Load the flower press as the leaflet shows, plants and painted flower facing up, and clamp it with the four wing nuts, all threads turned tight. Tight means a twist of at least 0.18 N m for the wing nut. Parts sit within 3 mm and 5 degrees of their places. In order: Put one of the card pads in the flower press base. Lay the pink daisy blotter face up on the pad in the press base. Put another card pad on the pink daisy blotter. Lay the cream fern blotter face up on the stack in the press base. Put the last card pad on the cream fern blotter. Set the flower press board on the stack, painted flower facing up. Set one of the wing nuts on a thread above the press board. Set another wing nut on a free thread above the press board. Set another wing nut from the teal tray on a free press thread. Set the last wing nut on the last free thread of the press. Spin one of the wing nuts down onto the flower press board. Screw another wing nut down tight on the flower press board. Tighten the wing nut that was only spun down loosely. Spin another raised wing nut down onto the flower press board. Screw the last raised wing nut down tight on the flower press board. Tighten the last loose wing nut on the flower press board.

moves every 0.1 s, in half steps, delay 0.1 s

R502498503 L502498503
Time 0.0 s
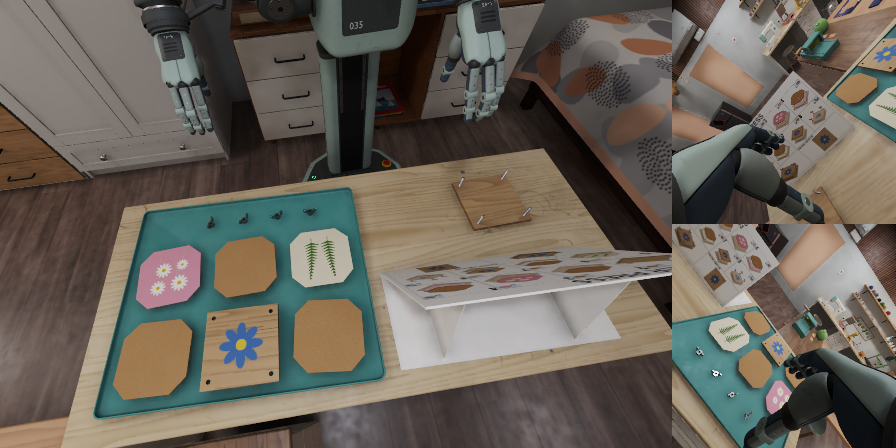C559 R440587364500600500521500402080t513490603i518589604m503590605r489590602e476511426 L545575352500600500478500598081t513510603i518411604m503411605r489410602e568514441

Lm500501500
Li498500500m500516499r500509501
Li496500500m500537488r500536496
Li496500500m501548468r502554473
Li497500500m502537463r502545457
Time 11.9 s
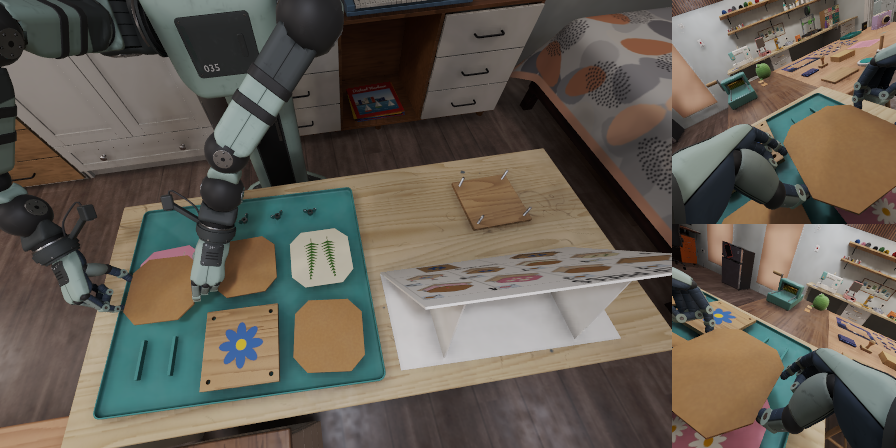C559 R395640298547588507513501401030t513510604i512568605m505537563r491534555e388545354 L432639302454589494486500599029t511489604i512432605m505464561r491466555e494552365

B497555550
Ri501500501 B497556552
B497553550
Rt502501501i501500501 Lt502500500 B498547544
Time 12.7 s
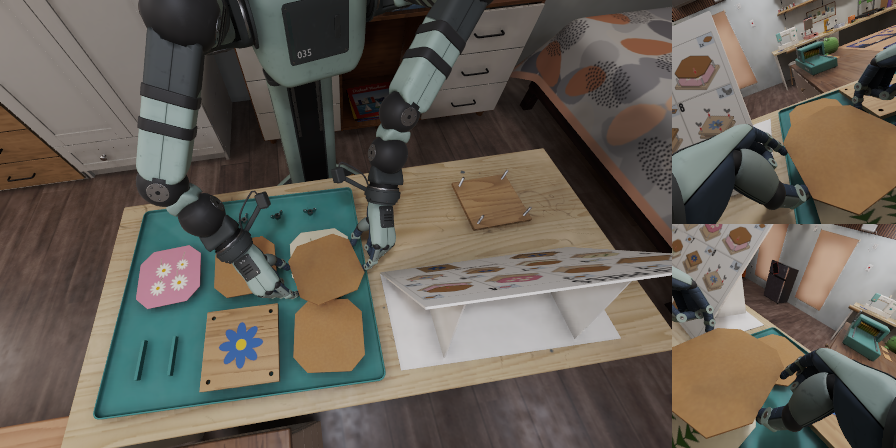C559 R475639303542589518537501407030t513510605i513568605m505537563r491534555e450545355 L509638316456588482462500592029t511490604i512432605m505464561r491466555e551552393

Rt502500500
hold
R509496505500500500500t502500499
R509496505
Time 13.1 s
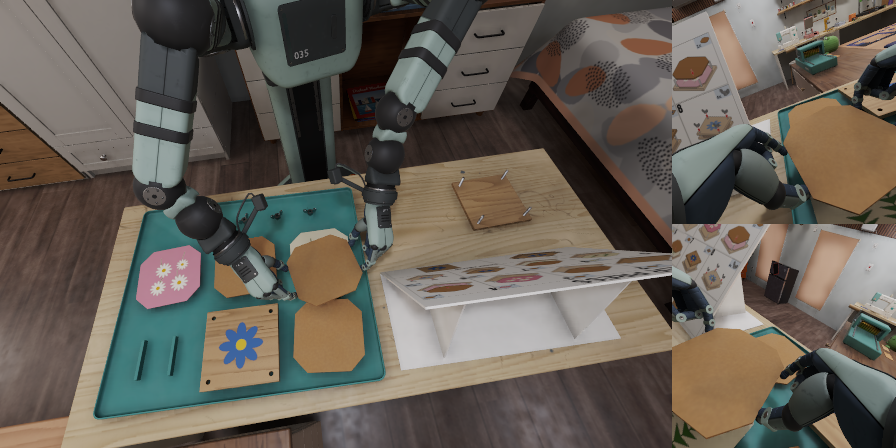C559 R472639303543588518537501407030t513510605i513568605m505537563r491534555e450545355 L507639316457588482462500592029t511490604i512432605m505464561r491466555e550552393

hold
Ri500501500
hold
hold
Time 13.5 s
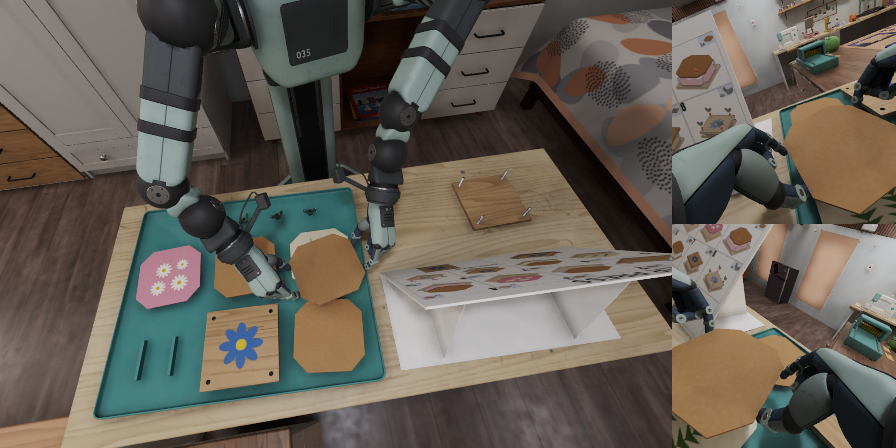C559 R473639303543588518537501407030t513510604i513569605m505537563r491534555e450545355 L508639316456588482462500592029t511490604i512432605m505464561r491466555e551552393

R502498529 L502498529
R508498555 L509498554
R533496568500502500500 L532498566500502500500
R561498571500504500500 L559498568500504500500
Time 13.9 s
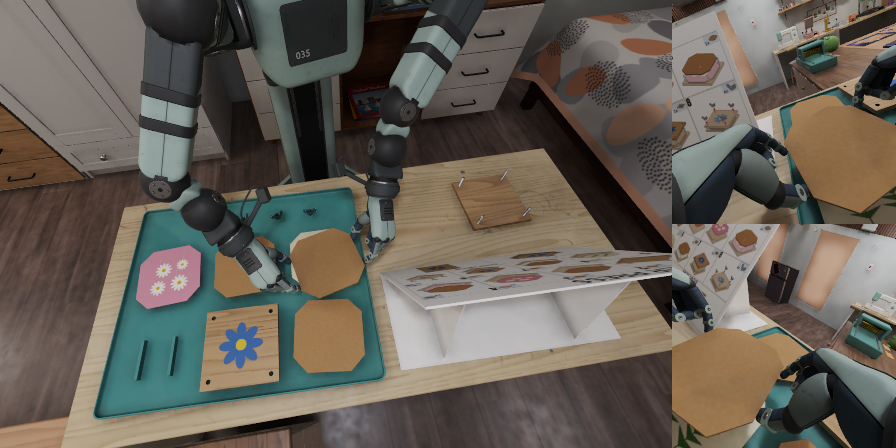C559 R474639308543588518537501407030t513510604i513569605m505537563r491534555e452543357 L508639321456588482462500592029t512490604i512432605m505464561r491466555e553550395

R584498561500506500500i499500500 L583500554500506500500
R594500548500506500500t501500501e565486543 L594500538500506500500
R598502540500506500500i500499500e543484538 L597500533500506500500
R598500540500506500500e522480531 L596500531500506500500
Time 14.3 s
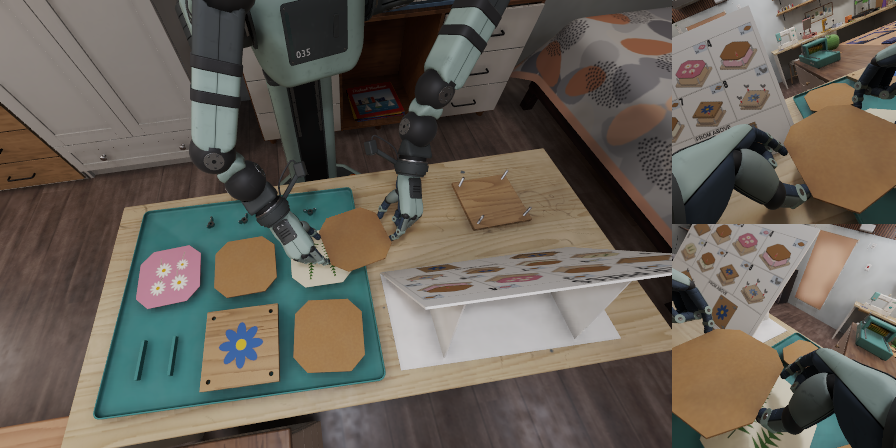C559 R490639321544588517534501406030t513510604i512569605m505537563r491534555e465538365 L525639333456588483465500594029t512490604i512432605m505464561r491466555e568546404

R596498541500506500500e514484524 L594500533500506500500
R596496541500506500500t502501500e511490517 L596498531500506500500
R598498540500506500500e512500509 L596498531500506500500
R598498537500506500500e512510503 L596500531500506500500
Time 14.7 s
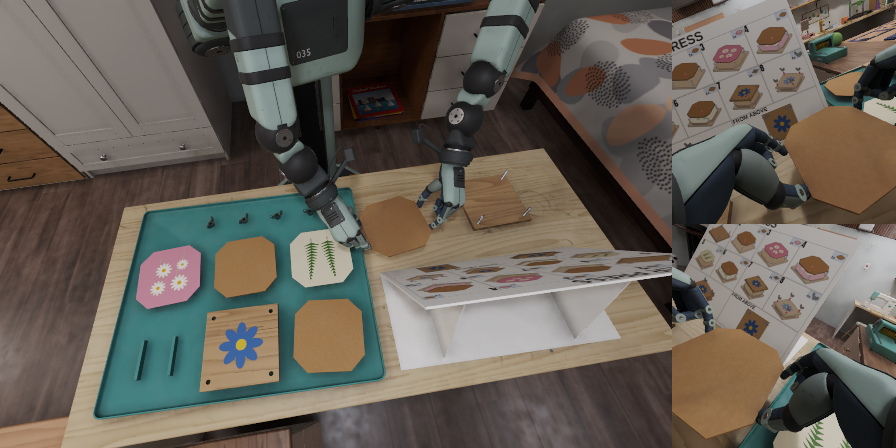C559 R511640330544589515530501405030t512510605i512568605m505537563r491534555e468534371 L547639340455588485469500595029t511490604i512432605m505464561r491466555e582547416

R595498537500506497500e515520496 L596500531500506500500
R597498538500506497500e517528489 L595500530
R597500538500508500500e522538485 L595500530502504499500
R595500537500508500500i501500500e529548488 L595498530503506500500
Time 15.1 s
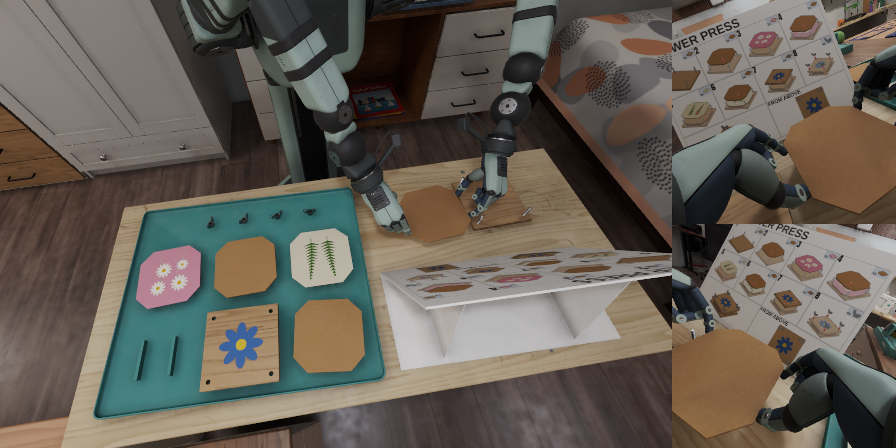C559 R533640338545588513526501404030t512510605i512568605m505537563r491534555e471537371 L569639347455588487473500596029t511490604i512432605m505464561r491466555e591549429

R597500538500506500500t503501499e534556491 L596498531501506502500
R594498538500506500500e539564495 L596500531500506500500
R594498538502506499500e545570503 L593500531502506499500
R590502536502506499500t502500500e548572513 L589500529502506499500
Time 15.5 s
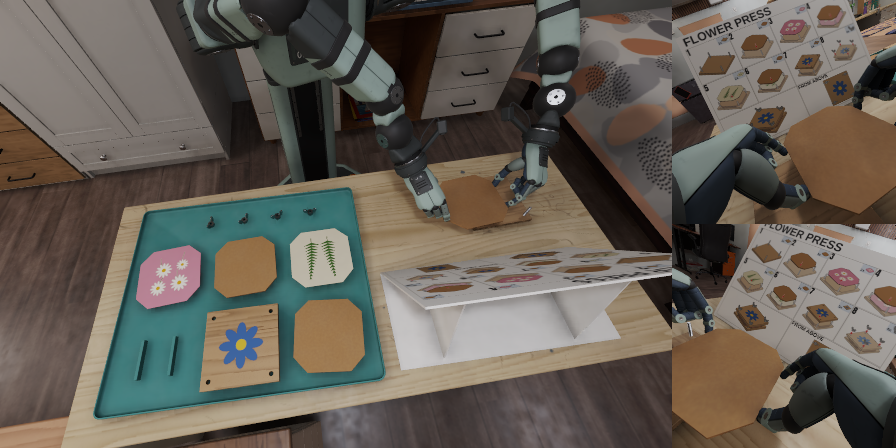C559 R555640346545589511522501402030t513510604i513569605m505537563r491534555e478548369 L591639353454588489477500597029t511490604i512432605m505464561r491466555e597553437

R569510527499506498500e544568517 L570508524
R546516520e532556515 L546514517500502500500
R521510511500502500500e517534509 L522508508
L503500500
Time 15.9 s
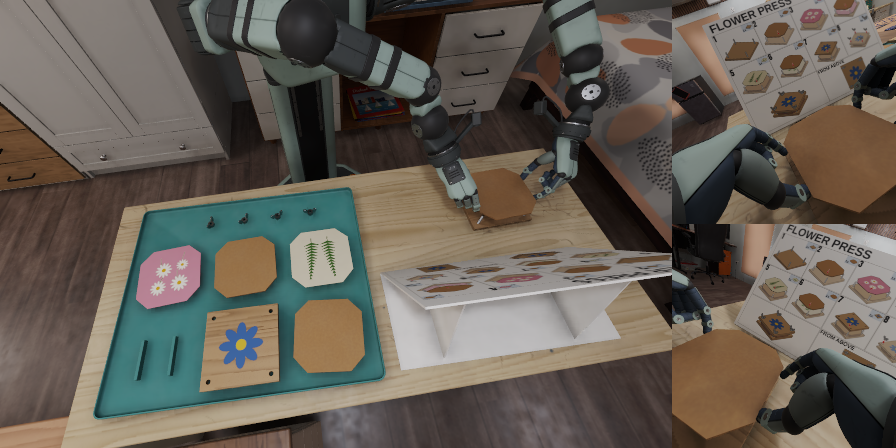C559 R571642352546588510519501402030t513510604i513569605m505537563r491534555e487562372 L607641359454588491481500598029t512490604i512432605m505464561r491466555e599559439

Rt502500501
R497500500i500500501
hold
Ri499500500
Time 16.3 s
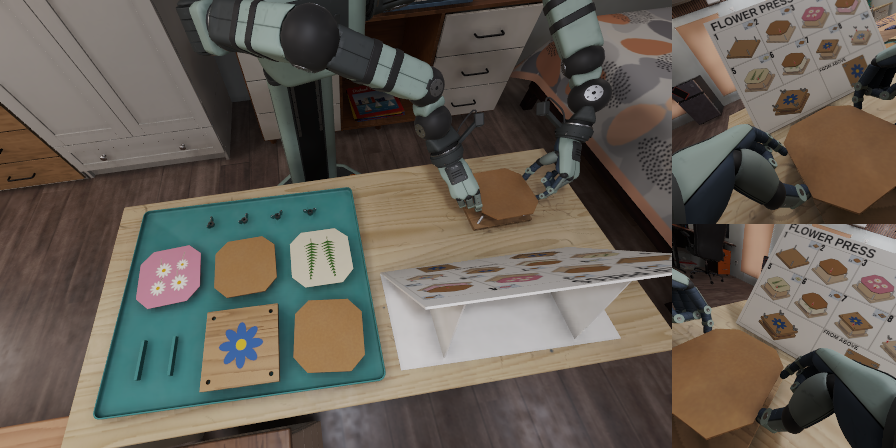C559 R572642352546588510518501402030t513510605i513569605m505537563r491534555e487563372 L608642358454588491481500598029t512490604i512432605m505464561r491466555e599559439

Rt501501500
Rt500501500m500500499
R497498502t500502500i500499500r500500499 L495498504
R491500512498502501500m500500498e502510499 L491502512498502501500
R488502520e498514494 L488506517
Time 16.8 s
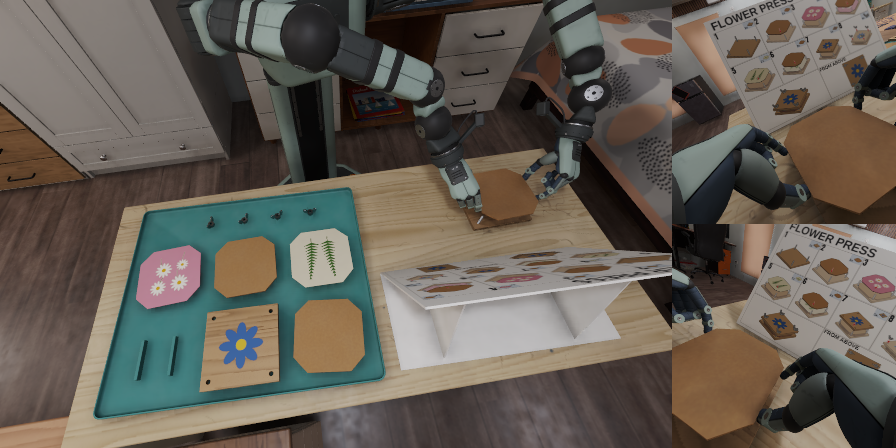C559 R572642353546588510518501402030t511510605i512569605m505537562r491534555e487563372 L608642359454588491481499598029t512490604i512432605m505464561r491466555e599559439

R490504516e498514494 L490506513
R495508509e500516497 L493506508
R497510502t501500500e505522496 L495508504
R497512500e503524495 L498512501
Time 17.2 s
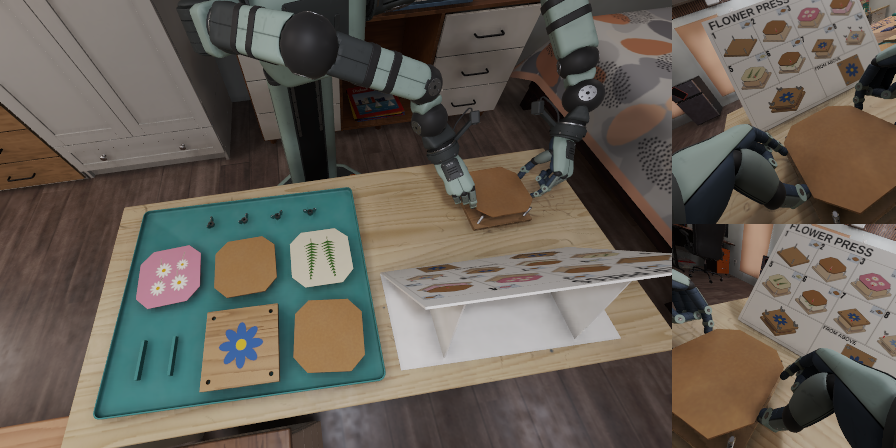C559 R570644356545589509518501402029t511511605i512568606m505537561r491534554e487566371 L607643361453588491482500598029t512490604i512432605m505464561r491466555e600560441

R497518500e505526496 L497516500
R498522501e503528498 L496522501498500501500
R497524502e500528497 L497524502
R496522501m500500501e502528496 L497522502500500500500
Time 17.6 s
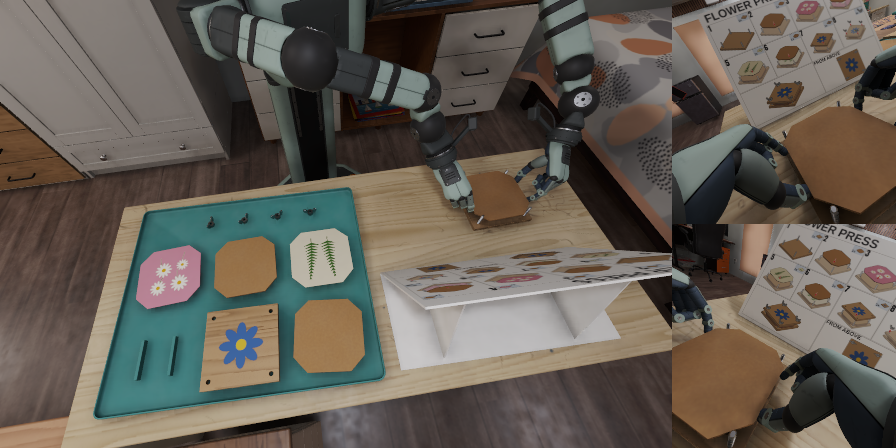C559 R570648355545589509517501402029t511511605i512568606m505537561r491534554e486570370 L607648361453588491482500598029t512490604i512432605m505464561r491466555e600562440

R494514499e502520496 L498512501
R493504501e498514494 L501502502
R490502500e495516491 L504502502
R489502499e493512491 L507502502t499500500i500499500m500500501r500500501
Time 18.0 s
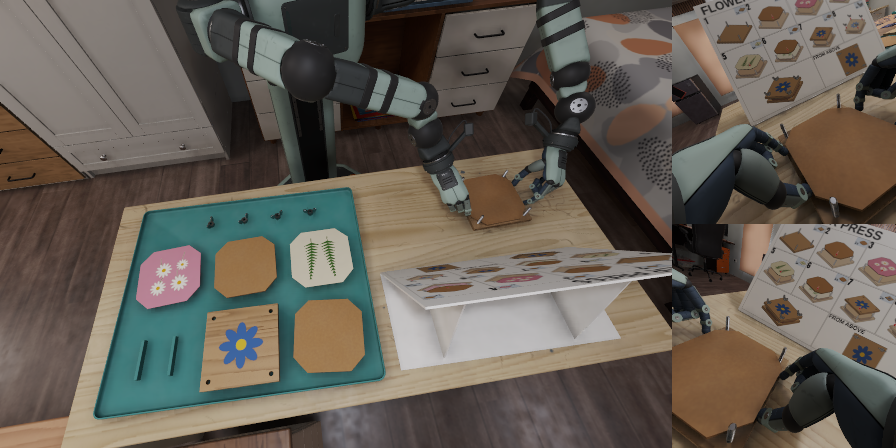C559 R570651355546589509517501402029t512510605i512568606m505537562r491534554e486574368 L607651361453588491482500598029t513490604i512432605m505464561r491466555e600565439

R489500499e494504492 L508500504
R490494500t500499500i500501500m500500501r500500501e495498494 L508494504
R491474502e496486495 L504474505
R493452501498502501500e494476499 L500452503
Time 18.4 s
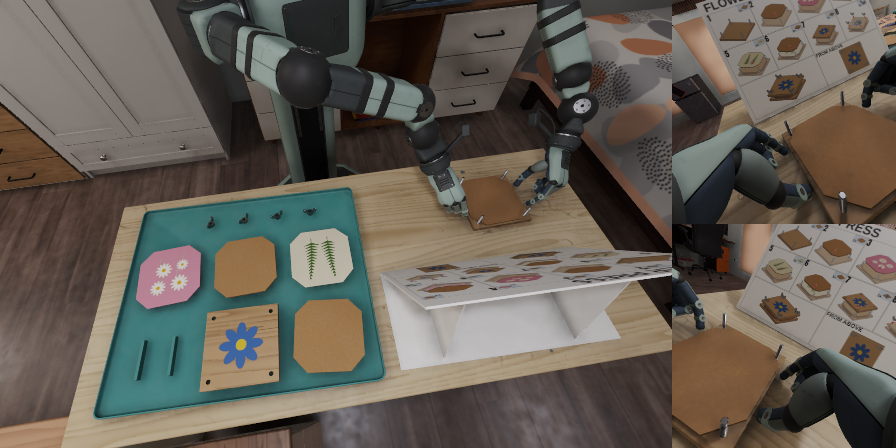C559 R568651355545589509518501402029t512510605i512568606m505537562r491534554e484575366 L609651361452588491482500598029t513490604i512432605m505464562r491466556e600566439

R496442501 L497440502
R497444502500500500500 L497444502
R497466502 L498466501
R497490500 L498488501
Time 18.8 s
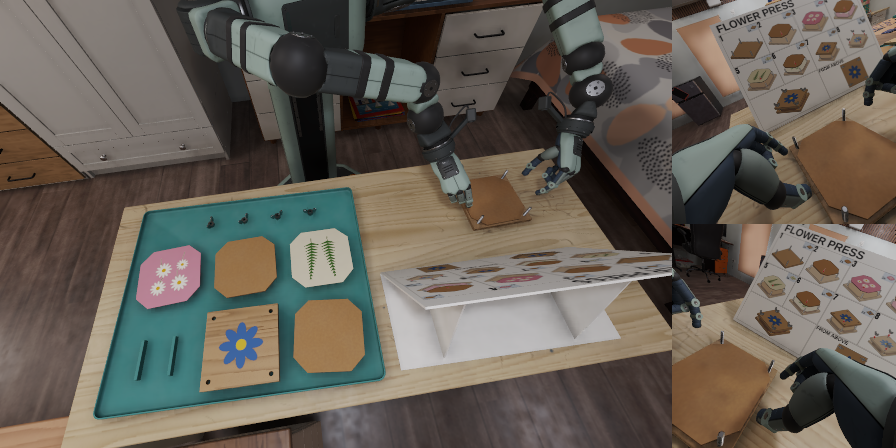C559 R567640355545589508517500401030t512510605i512568606m505537563r491534555e482568366 L610640362453588491482500598029t513490604i512432605m505464562r491466556e600558442

hold
hold
R497498502
hold
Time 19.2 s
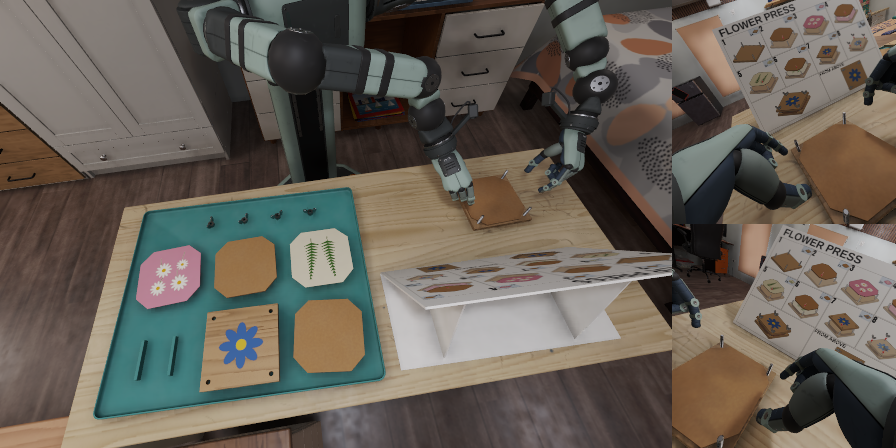C559 R568639355545589508517501401030t512510605i512568606m505537563r491534555e482568366 L610639362452588491482500598029t513490604i512432605m505464562r491466556e600558443

R496498501 L496496501
R494498499 L494498499
L494498499
hold
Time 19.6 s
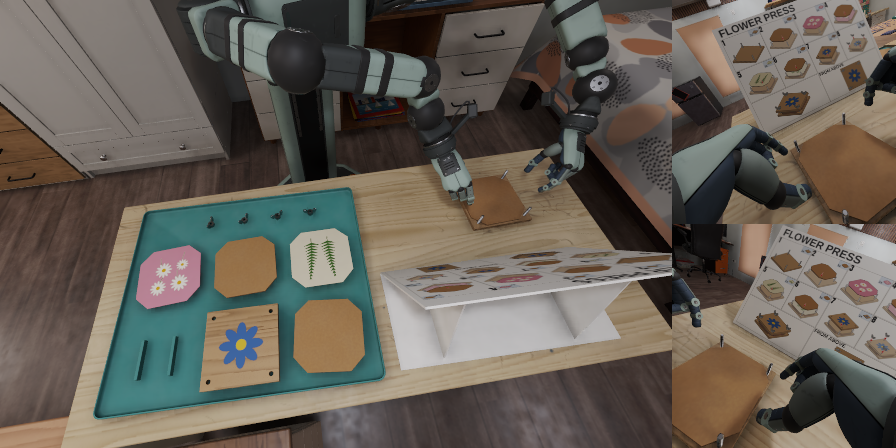C559 R567639355545589508517500401030t512510605i512568606m505537563r491534555e482568365 L610638362453588491482500598029t513490604i512432605m505464562r491466556e600558443

hold
hold
R494498531 L495496532
R490498559 L491496560
R490498571 L490496571
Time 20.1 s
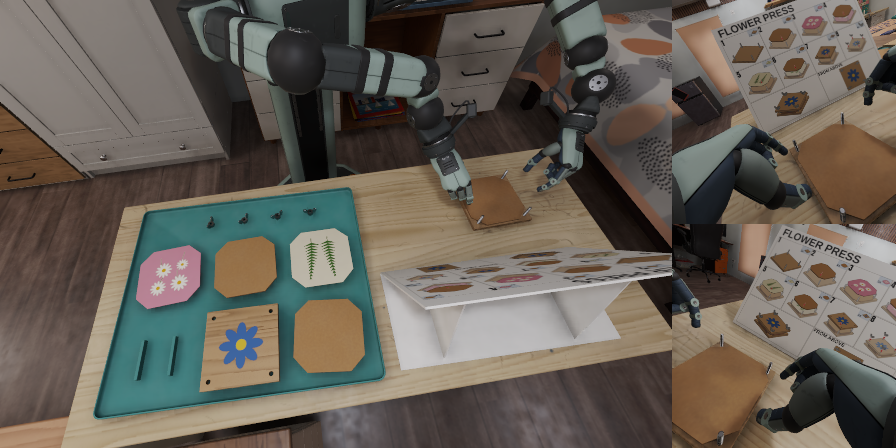C559 R567639357545589508517501401030t512510605i512568606m505537563r491534555e482567366 L609639364453588491482500598029t513490604i512432605m505464562r491466556e600557445

R491498566 L490498564
R493498539 L493500539
R496500511
hold
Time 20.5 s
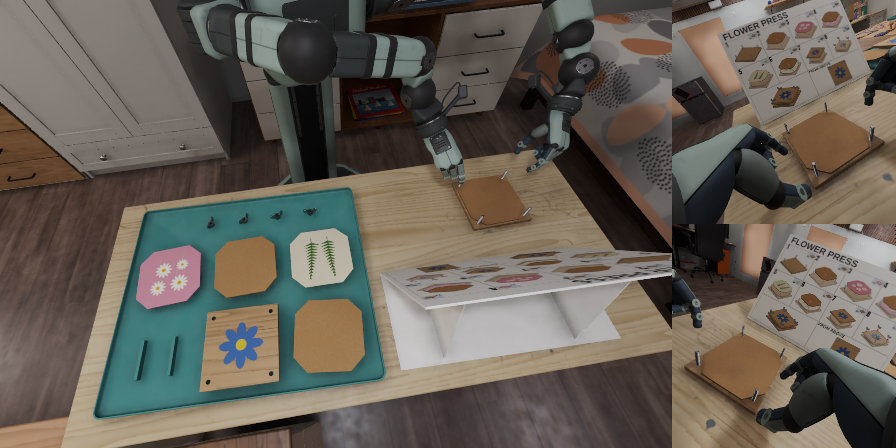C559 R565638370545589508517500401030t512510605i512568606m505537563r491534555e486567369 L608638377453588490481501598029t513490604i512432605m505464562r491466556e600554455

hold
L497496502
hold
hold
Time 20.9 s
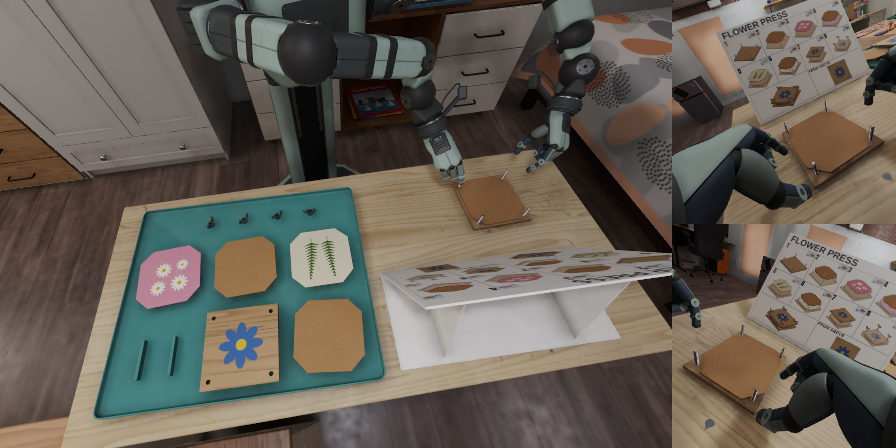C559 R565639369545589508517500401030t512510605i512568606m505537563r491534555e486567370 L608639376453588491482500598029t513490604i512432605m505464562r491466556e600554455

R498498501
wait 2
R497498502
hold
B500500496
B501499485
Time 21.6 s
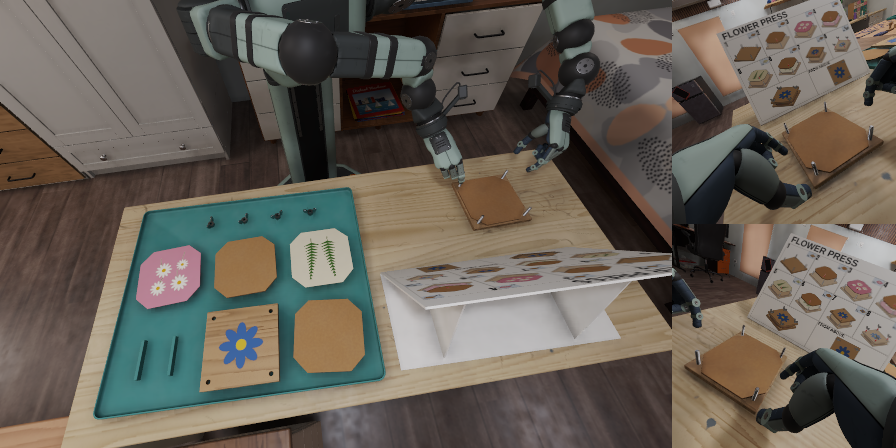C559 R565638370545589508517500401030t512510605i512568606m505537563r491534555e486567370 L608638376452588491482500598029t513490604i512432605m505464562r491466556e600554455

B501497470
B502495455
B502494443
B502494436
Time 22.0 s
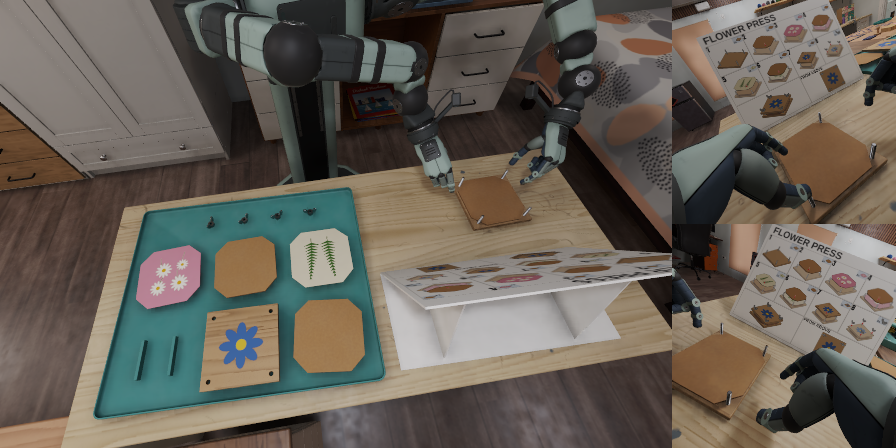C559 R557639362545589504509500400030t512510605i512568606m505537563r491534555e478567368 L600639365452587495490500600029t513490604i512432605m505464562r491466556e599554443

B502494433
B503494434
B503494439
B502495448
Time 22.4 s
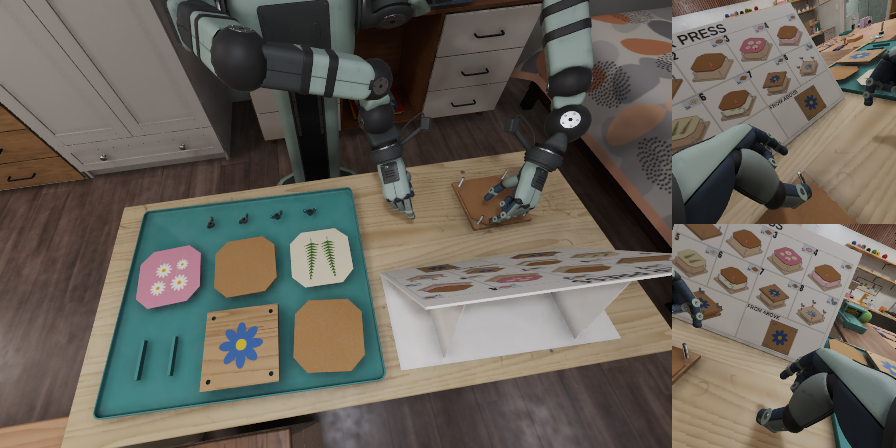C559 R534638345545589495488500401030t512510605i512568606m505537563r491534555e458567367 L576638339452588505511500599029t513490604i512432605m505464562r491466556e592554417

B501496460
B501498476
B500499491
hold
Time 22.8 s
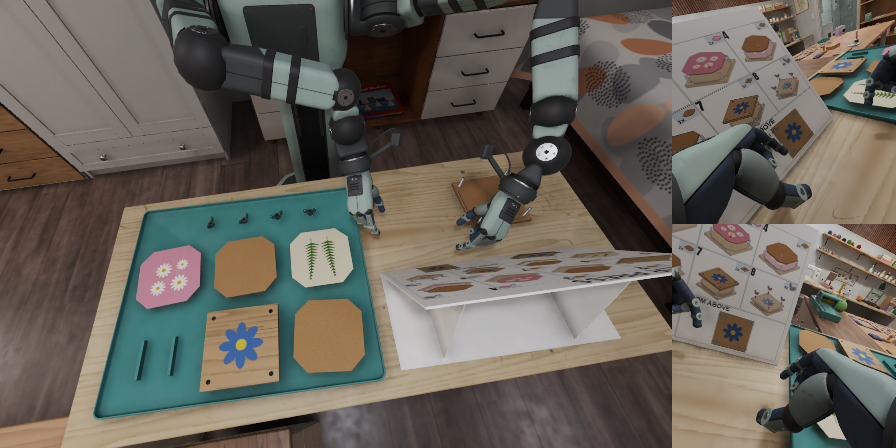C559 R518638337545589489476500403030t512510605i512568606m505537563r491534555e446567369 L559638326453588511523500597029t513490604i512432605m505464562r491466556e584554401

hold
hold
hold
R468498495500498500500 L467498500499498498500
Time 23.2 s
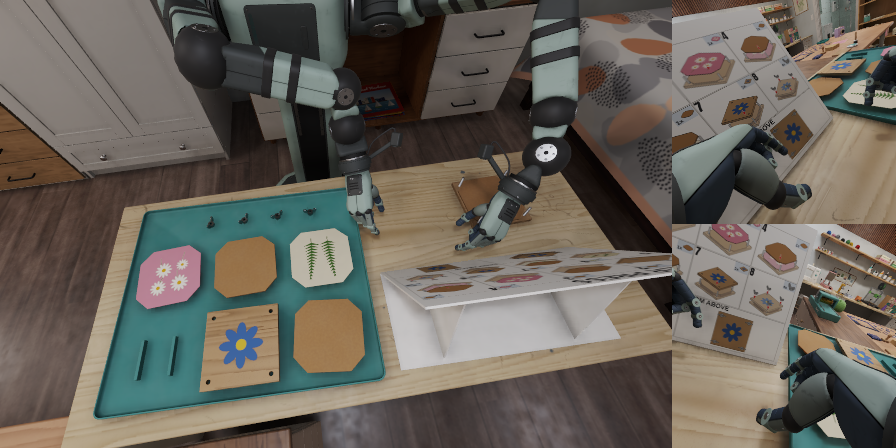C559 R518638337544589489476500403030t512510605i512568606m505537563r491534555e445567369 L559638326453587511523500597029t513490604i512432605m505464562r491466556e584554401

R437498488500494503500 L436498497500494497500
R414498481500492503500 L414496494500492497500
R403500480501490502500 L401498494499492496500
R401500481501490502500 L399500495499490496500
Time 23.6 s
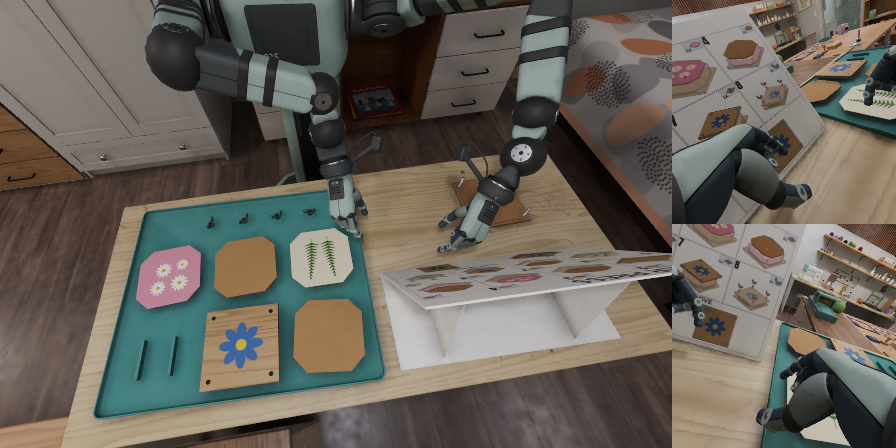C559 R507638334543590491479500402030t512510605i512568606m505537563r491534555e434564365 L548638325454588509519500598029t513490604i512432605m505464562r491466556e582551398

R403498480500490503500e394494492 L399500495500490497500
R403498480500490503500e393498500 L401498494500492497500
R401500478500490503500e392500509 L398500494500492497500
R400500480500490503500 L398500494500490497500
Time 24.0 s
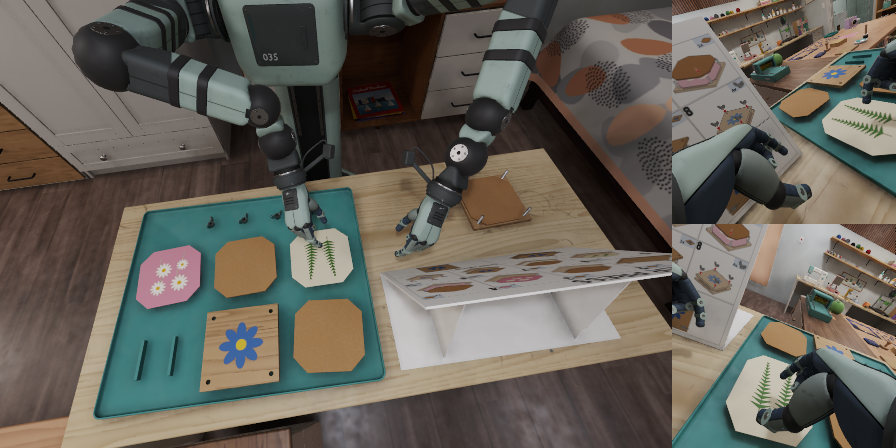C559 R485639330542590494487500401030t512510605i512568606m505537563r491534555e410562364 L525639323456589506513499599029t513490604i512432605m505464562r491466556e573546390

R400500480500492503500 L398498494499490496500
R400500480500492503500 L399498495499492496500
R401498478501490502500 L401498494500492497500
R403500480501490502500e414510542 L401500494500490497500
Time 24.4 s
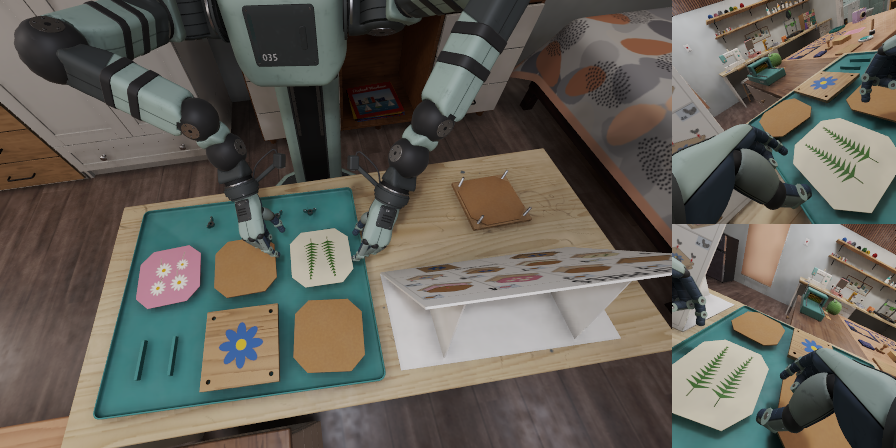C559 R463639325541591497493499400030t512510605i512568606m505537563r491534555e387562370 L503639321458591503506499600029t513490604i512432605m505464562r491466556e558543379

R400500480500490503500e419514546 L398500494499490496500
R400498480500490503500e430512547 L400500492499490496500
R401498478500490503500e440508547 L401500494500492497500
R403500480500490503500e453514540 L401498494500492497500
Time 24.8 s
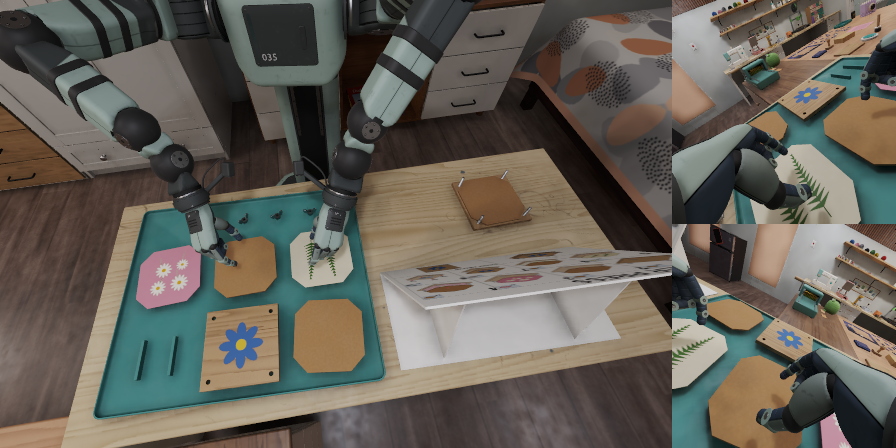C559 R441639320539592500501500400030t512510605i512568606m505537563r491534555e369564380 L481639319460592500498499600029t513490604i512432605m505464562r491466556e537542370

R405500480500490503500 L403500493500490497500
R403500480501492504500 L403500493500490497500
R403498480501492504500 L401500494498490497500e408526496
R403498480500490503500 L401498494498490497500
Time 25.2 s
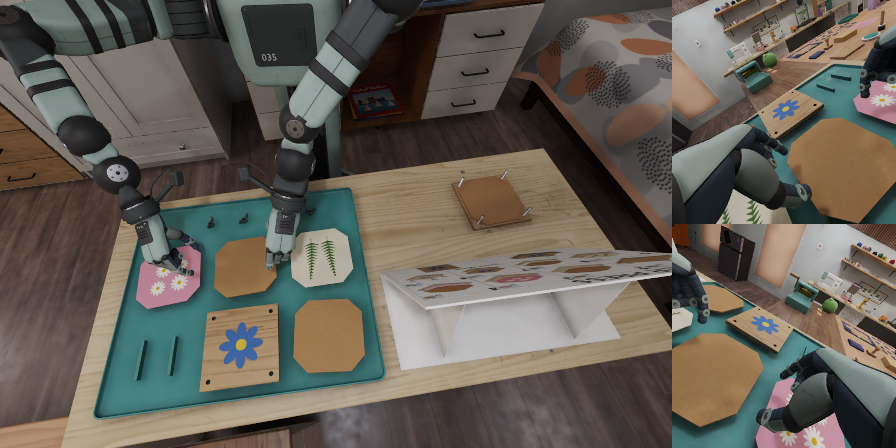C559 R419639315537593503508500400030t512510605i512568606m505537563r491534555e359565390 L459640317462593498491498600029t513490604i512432605m505464562r491466556e516544368

R405500480500490503500 L404500494500490497500
R405500480500490503500 L403500493500492497500e418552503
R411500481500492503500 L407502492499492496500e434568501
R429510484500494503500 L429510494499492498500e442570500
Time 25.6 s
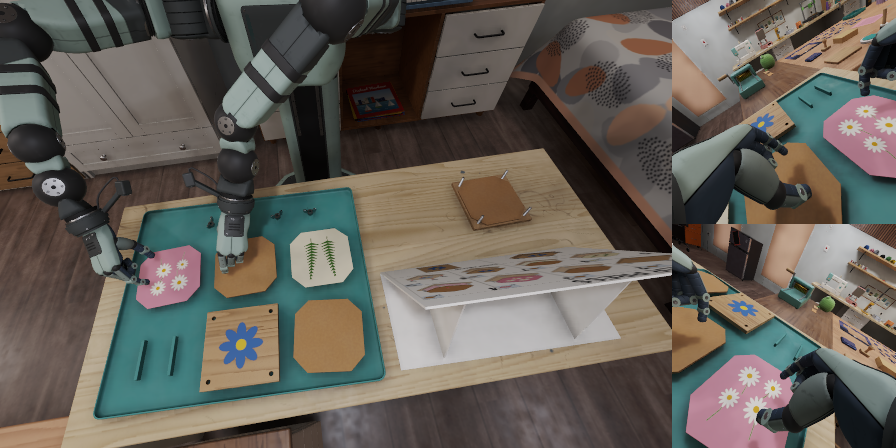C559 R397640310535593506516500401030t512510605i512568606m505537563r491534555e356566394 L436640316465594496484499599029t513490604i512432605m505464562r491466556e496552369

R451520490500494503500 L453518499e460554504
R478514497 L477512500500498500500e475534504
R496502501 Le490518500
hold
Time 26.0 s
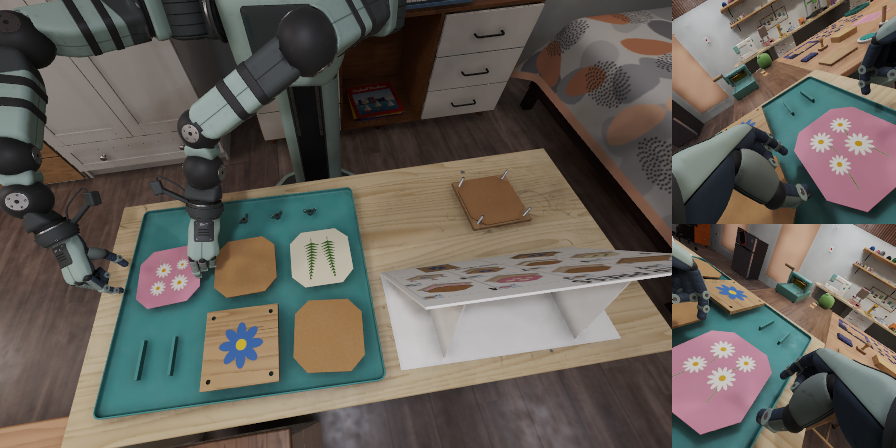C559 R385643308534594508520501402030t512510605i512568606m505537563r491534555e356569393 L424643314466594495480499598029t513490604i512432605m505464562r491466556e488563369

hold
hold
hold
R503498500 L504498502
R504498499 L506498501
